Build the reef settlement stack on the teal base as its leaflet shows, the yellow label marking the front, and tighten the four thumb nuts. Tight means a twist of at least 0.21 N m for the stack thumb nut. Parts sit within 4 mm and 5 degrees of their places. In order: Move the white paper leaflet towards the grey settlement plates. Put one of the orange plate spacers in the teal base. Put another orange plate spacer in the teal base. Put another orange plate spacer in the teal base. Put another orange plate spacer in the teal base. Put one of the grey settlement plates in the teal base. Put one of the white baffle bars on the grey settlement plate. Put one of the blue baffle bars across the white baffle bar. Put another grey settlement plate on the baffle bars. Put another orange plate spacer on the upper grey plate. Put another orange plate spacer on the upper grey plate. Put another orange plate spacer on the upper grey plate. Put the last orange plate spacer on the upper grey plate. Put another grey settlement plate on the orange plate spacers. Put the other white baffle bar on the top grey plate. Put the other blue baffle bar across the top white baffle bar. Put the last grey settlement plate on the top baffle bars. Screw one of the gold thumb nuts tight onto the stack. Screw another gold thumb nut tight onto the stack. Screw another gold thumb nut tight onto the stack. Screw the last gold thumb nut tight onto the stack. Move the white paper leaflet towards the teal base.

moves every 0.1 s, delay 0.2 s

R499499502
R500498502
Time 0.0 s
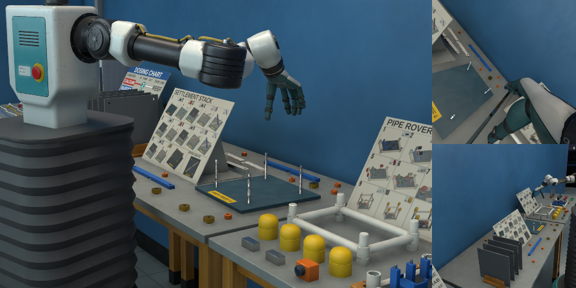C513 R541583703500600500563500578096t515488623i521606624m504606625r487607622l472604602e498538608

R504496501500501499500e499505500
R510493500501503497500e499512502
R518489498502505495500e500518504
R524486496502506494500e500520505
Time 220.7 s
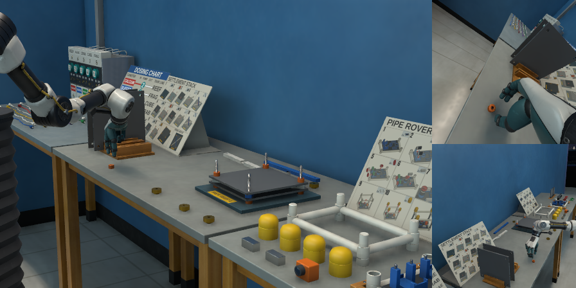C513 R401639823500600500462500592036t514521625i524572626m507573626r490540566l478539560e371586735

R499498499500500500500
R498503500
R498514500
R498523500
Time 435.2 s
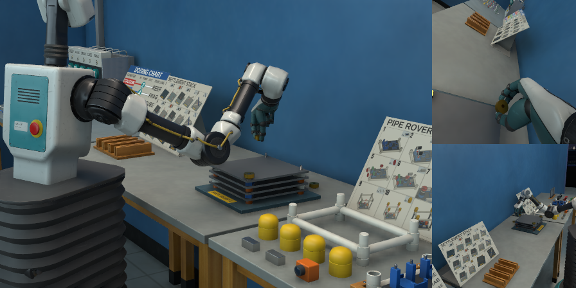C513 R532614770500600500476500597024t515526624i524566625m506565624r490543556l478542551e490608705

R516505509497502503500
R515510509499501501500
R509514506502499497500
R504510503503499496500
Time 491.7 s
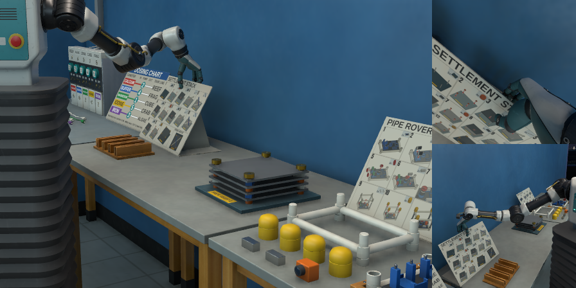C513 R466594929484598492583518553034t515522624i521571625m504572625r488572622l472574609e415557849

Rt500504500i500495500m500495500r500495500l500495500
hold
Ri500495500m500495500r500494500l500495500
Rt500503500i500495500m500495500r500494500l500495500
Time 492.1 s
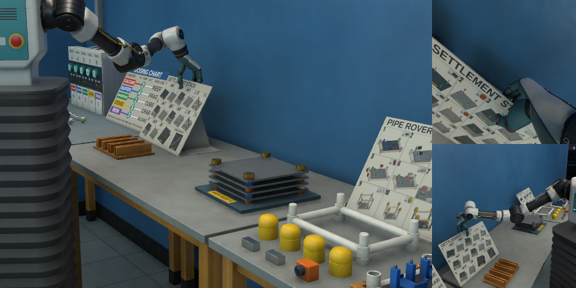C513 R466594929484598492583518553030t515524624i521569625m504569625r488569622l472571609e415557849

Rt500503500i500495500m500495500r500495500l500495500
Ri500495500m500495500r500494500l500495500
Rt500503500i500494500m500495500r500494500l500495500
Rt500503500i500495500m500495500r500494500l500495500
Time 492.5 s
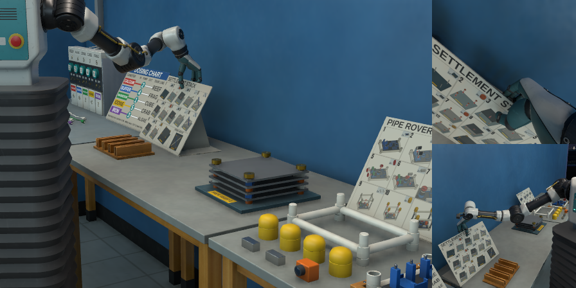C513 R466594929484598492583518553019t515528624i521562626m504562625r488562622l472564609e415557849

Rt500504500i500494500m500495500r500494500l500494500
Rt499504500i500494500m500495500r500494500l500494500
Rt499504500i500494500m500495500r500495500l500494500
Rt500504500m500495500
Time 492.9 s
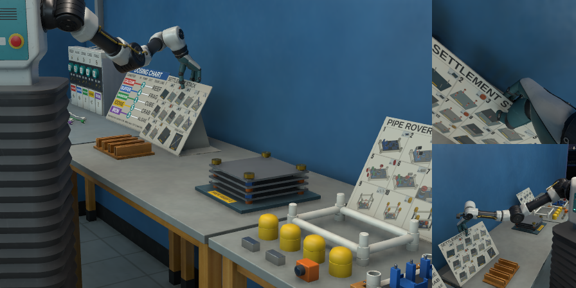C513 R466594929484598492583518553008t515532624i521555626m504556625r488554622l472557609e415557849

Rt500504500i500498499m500496500
Rt500501500i500497499m499500500r500497500l501497500
Rt501512496i499491496m500498498r500496500l501495500
Rt503524489i498484493m500495496
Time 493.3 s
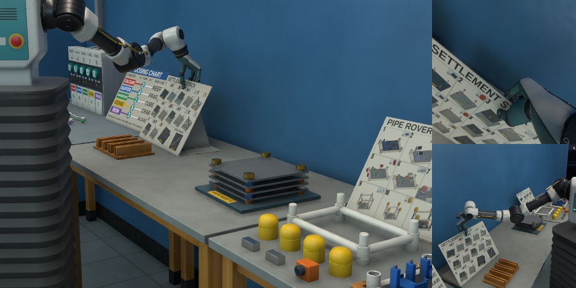C513 R466594929484598492583518553002t515535624i521552626m504552625r487551622l472553610e415556849

R497497498500500499500t504533484i498480491m501492496r501494497l501497499
R489493494501499497500i498482491r501494497l501497499
R480489489503499495500i499481491r501494497
R475487486504499493500
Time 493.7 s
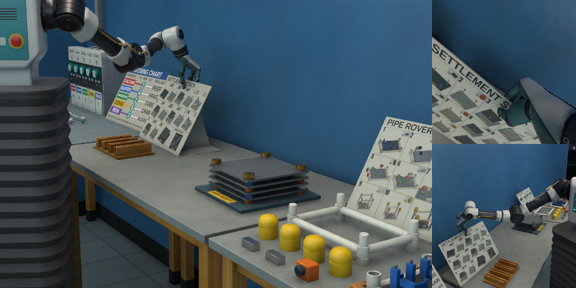C513 R464594928485599492583517554000t515537623i520550625m504549624r487548622l472551610e415558847

R474486486504499493500l502497499
R474486486503499493500
R476483487503500494500
R480475489502500495500
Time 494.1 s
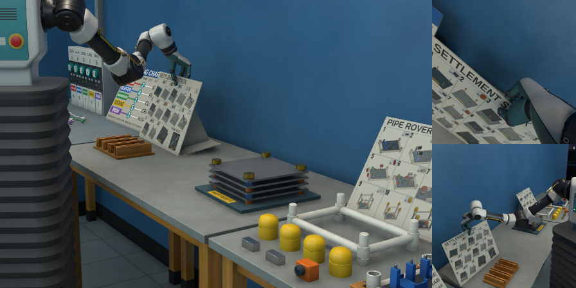C513 R455589923495600497583506556000t515537623i520550625m505549624r487548622l472549609e414569839

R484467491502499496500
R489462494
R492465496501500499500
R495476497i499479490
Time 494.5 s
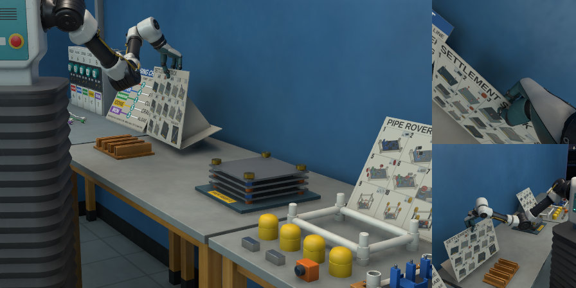C513 R449578920500600500582500557000t516538623i520551626m505549624r487546621l473547609e412571838

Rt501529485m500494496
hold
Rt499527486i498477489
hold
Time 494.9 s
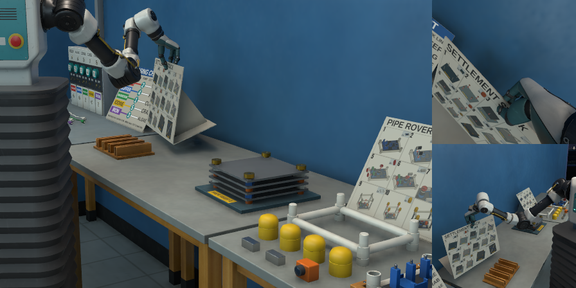C513 R448573919500600501583499556000t518540623i521552626m504549624r487546621l473547609e412569840

B497500498
Rt498527487 B488500493
B476500485
B463501476
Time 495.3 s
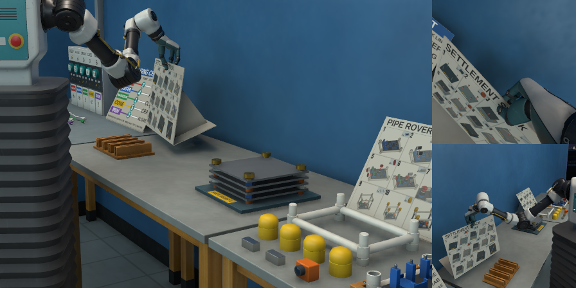C513 R449574918500600500583500556000t518540623i521552626m504549624r487546621l473547609e413569837

R500494492t497527486 B452502469
B443502464
B437502461
B435502459
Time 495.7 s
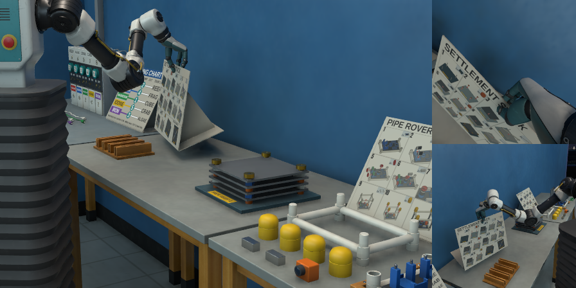C513 R458573892500600500587499549000t518540623i521552626m504549624r487546621l473547609e417570818

Rt496527487 B436502458
B440502461
B444502464
B454502470
